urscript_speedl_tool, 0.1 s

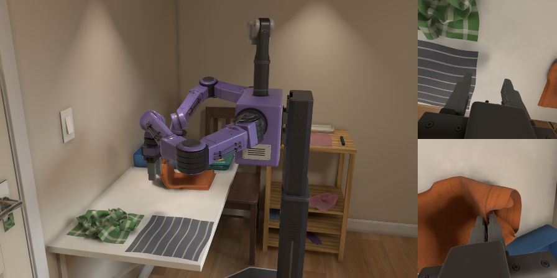R -190 642 1646, -27 96 6, -94 -28 20, 8. L -209 583 1364, 0 100 0, 21 0 98, 51. Base. Camera 1526, 0 31 95, 100 0 0

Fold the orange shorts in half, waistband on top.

speedl(in_tool([-0.001, -0.084, -0.040, -0.20, 0.01, 0.02]), a=5) # right
rq_move(237) # right
speedl(in_tool([0.000, 0.000, 0.000, 0.00, 0.00, 0.00]), a=5) # left
rq_move(117) # left
set_base([0.000, 0.000, 0.00])
